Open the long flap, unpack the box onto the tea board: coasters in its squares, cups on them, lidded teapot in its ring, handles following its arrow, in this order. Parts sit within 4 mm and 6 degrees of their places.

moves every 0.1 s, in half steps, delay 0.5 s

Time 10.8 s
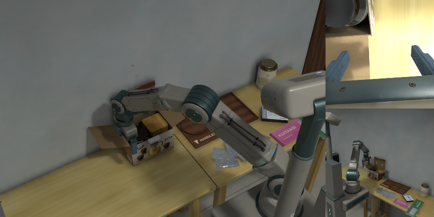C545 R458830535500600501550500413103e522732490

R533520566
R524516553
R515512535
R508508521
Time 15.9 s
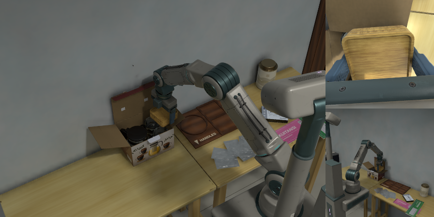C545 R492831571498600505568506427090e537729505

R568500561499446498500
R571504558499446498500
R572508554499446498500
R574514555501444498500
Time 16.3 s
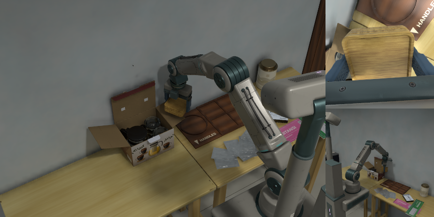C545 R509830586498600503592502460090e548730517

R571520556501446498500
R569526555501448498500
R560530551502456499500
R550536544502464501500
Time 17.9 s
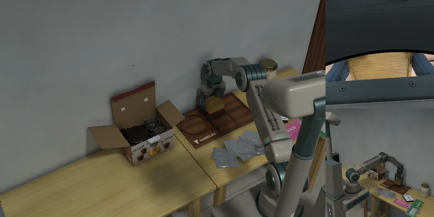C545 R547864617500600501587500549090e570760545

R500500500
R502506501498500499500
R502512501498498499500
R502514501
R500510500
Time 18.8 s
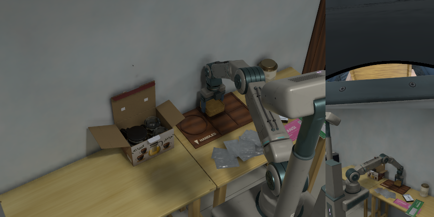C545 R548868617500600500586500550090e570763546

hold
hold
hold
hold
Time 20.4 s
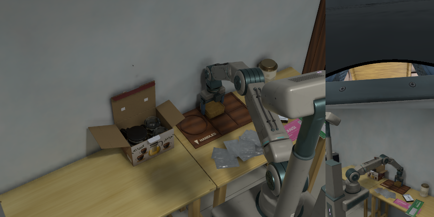C545 R548870617500600500587500550094e570765546

hold
hold
hold
R502498501500500500492
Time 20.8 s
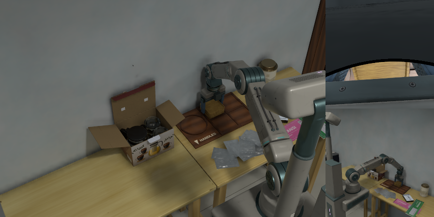C545 R548868617500600500587500550094e570764546

R505492504
R512484508
R530480517
R552480530
R568488538
R575496544
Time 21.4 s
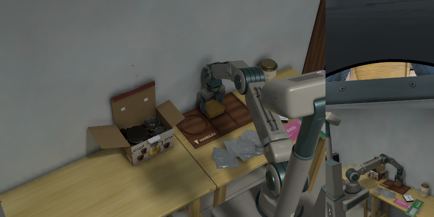C545 R548868617500600500586500550090e570763546

R566506538
R554510530
R534512520
R516512511
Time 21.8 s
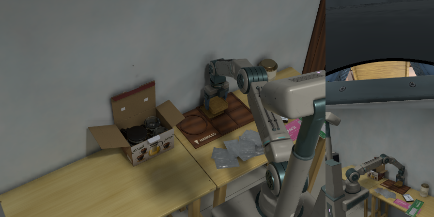C545 R554864621500600500586500550090e573763546

R505508504
hold
hold
hold
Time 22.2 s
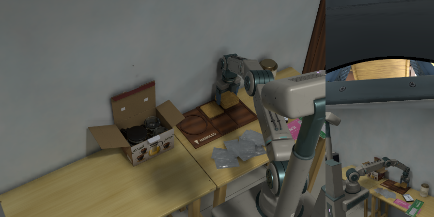C545 R569865629500600500587500550090e581772550

hold
R500502500
R502504501
R502506501
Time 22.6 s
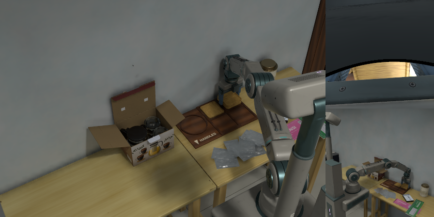C545 R570867630500600500586500550090e581774550

R500506500
R500508500
R500508500
R500508500
R500506500
hold
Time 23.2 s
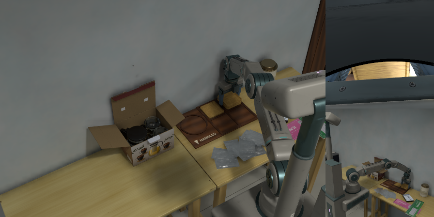C545 R570868630500600500586500550090e581775550

R500500500
hold
hold
R500500500500502500510
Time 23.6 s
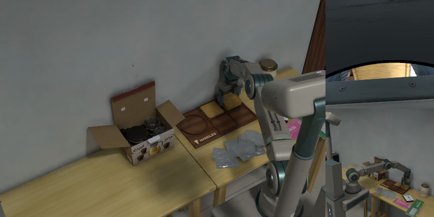C545 R570870630500600500586500550090e581776551

R500500500500502500504
R499496498
R498486499
R500484500
hold
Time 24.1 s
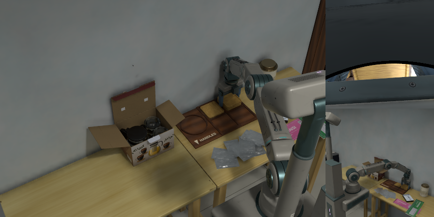C545 R570870630500600500587500550099e581776551

R498498499
R500500500500500500490
hold
R502498499
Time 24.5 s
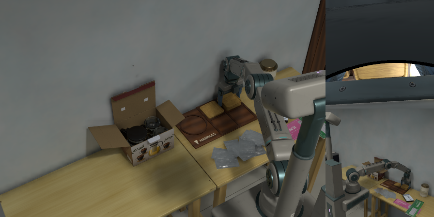C545 R570868630500600500587500549094e581775550

R504490493
R508482486500500500492
R520480466
R532482447e533422480
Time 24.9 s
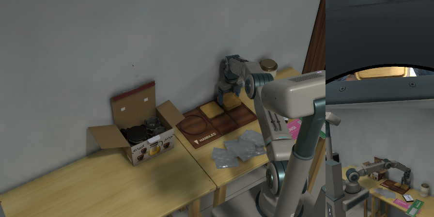C545 R570868630500600500587500549089e581775550

R541488431e538416476
R544496427e532426474
R537504436
R529510450
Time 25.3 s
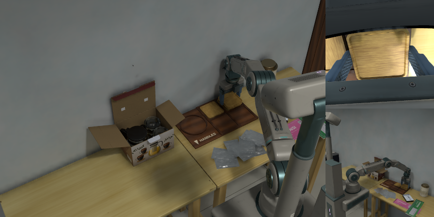C545 R571866628500600500587500549089e582771550

R517512470
R509512484
hold
R501504498
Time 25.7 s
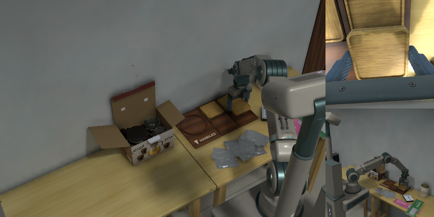C545 R580864612500600500587500549089e590752544

hold
R500500500
hold
R498502499500498500500
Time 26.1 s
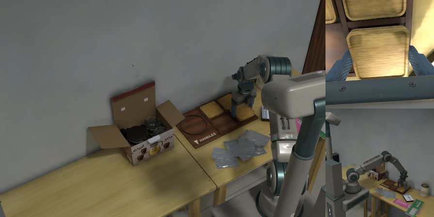C545 R582867608500600500587500549089e591750543

R498504499
R499508498
R500508500
R500510500
R500508500
R500508500
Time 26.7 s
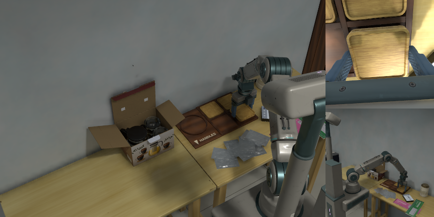C545 R582867608500600500587500550089e591750543

R500506500
hold
hold
R500500500499500502510
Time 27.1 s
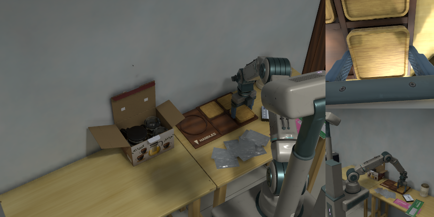C545 R582869608500600500586500550089e591752543

R500500500500500500504
hold
R498492499
R498484499
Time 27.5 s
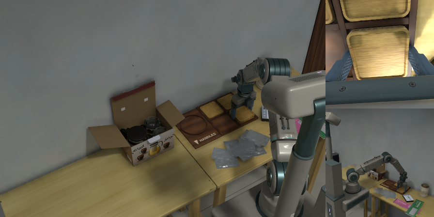C545 R582870608500600500586500550089e591752544

R500486500
hold
hold
R500500500500500500490
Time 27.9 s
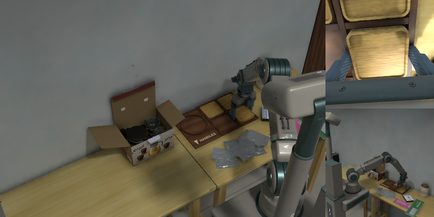C545 R582870608500600500586500550093e591752544

hold
hold
hold
hold
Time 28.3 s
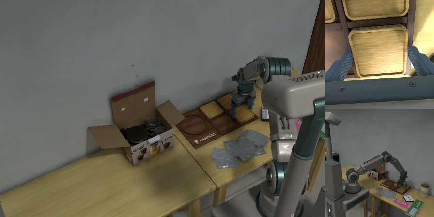C545 R582868608500600500586500550093e591751543

R495492496500500500492
R486484490
R464480479
R445482467
R430488461
R425496456
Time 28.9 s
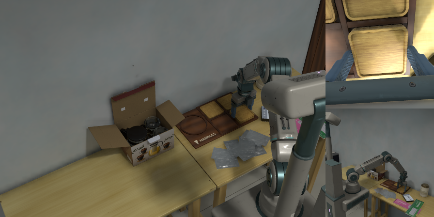C545 R582868608500600500586500550089e591750543

R434506462499500502500
R450510471
R471512483
R486512490
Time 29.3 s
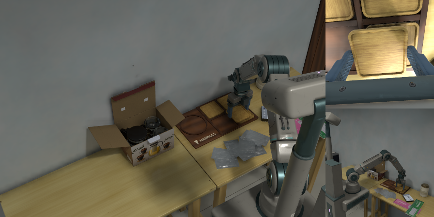C545 R574864603500600500587500550089e585745540

R495508496
hold
hold
hold
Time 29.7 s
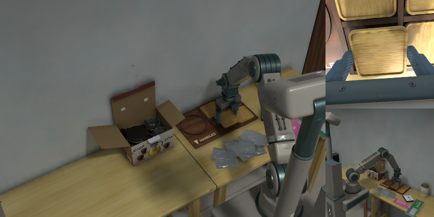C545 R561865596500600500586500550089e578743538

R500502500
R500506500501502498500
R500508500
R500510500
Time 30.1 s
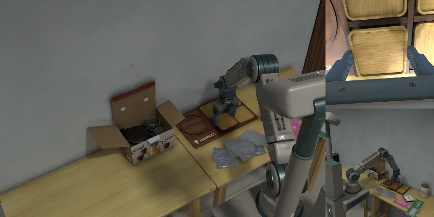C545 R560867595499600500587501550089e578744538

R502510501
R502508501
R500506500
R500506500
hold
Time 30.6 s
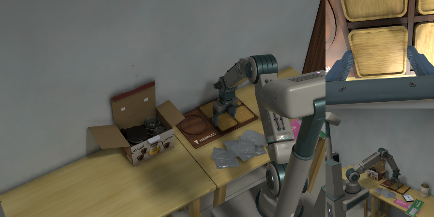C545 R560868595500600500587500549089e577745539

hold
R500500500502500501510
R500500500502500501504
hold
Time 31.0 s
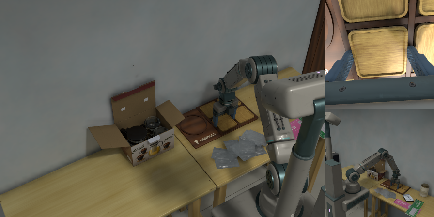C545 R560870595500600500587500549089e577746540

hold
hold
hold
R498494499
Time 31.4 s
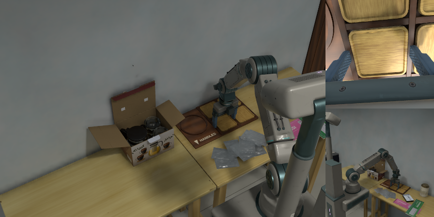C545 R560870595500600501587499549093e577745539

R499480498
R491464495499502504500
R481454493499506504500
R460436486499514502500
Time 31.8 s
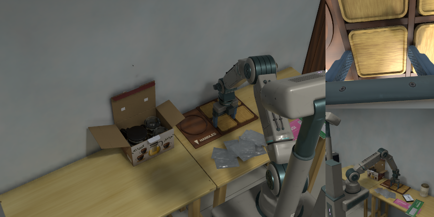C545 R560870595502600501587498549093e576745539

R442422479500520500460
R424414474500524500460
R415412469500528500460
R410416466500530500460
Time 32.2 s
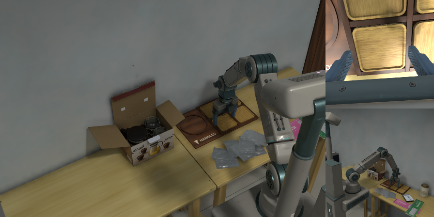C545 R559863595501600501588499548093e576741536

R406422465500530500471
R405436462500530500500
R401452461502528501500
R392474456502528499500
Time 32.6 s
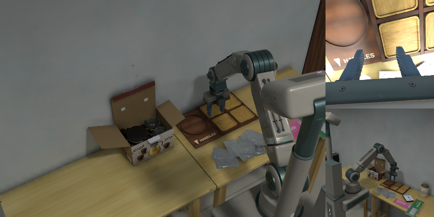C545 R546848591501600501594499535053e570733530

R384492454503526497500
R381506451503526497500
R383514452503526497500
R390520456504524499500
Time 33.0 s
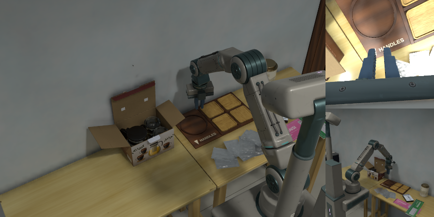C545 R524832582501600502599499511013e558725517

R398526462504522499500
R418528474504518499500
R438528484502514499500
R460530493502510499500
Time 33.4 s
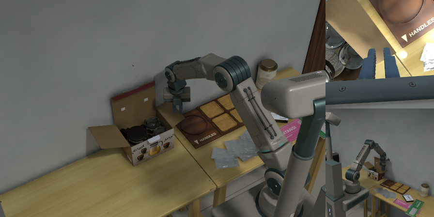C545 R499832573504600504600496491013e542729511

R476532497501506498500
R490528499500502500500
R498524501
R502512501
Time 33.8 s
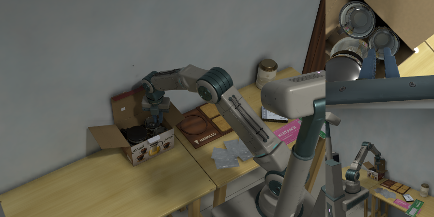C545 R482837567506600506598495479013e532735508

hold
R500500500
hold
hold
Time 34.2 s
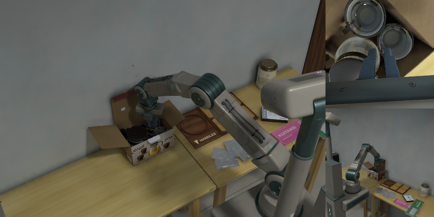C545 R478844567507600506597494475013e527742508

R499508502500504500500
R499518502500506500500
R498526501500506500500
R499530502
R502530501
R502528501
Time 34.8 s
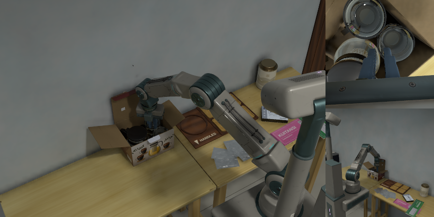C545 R478844567507600506597495475013e526742509

R500522500
R500516500
R500512500
R500506500
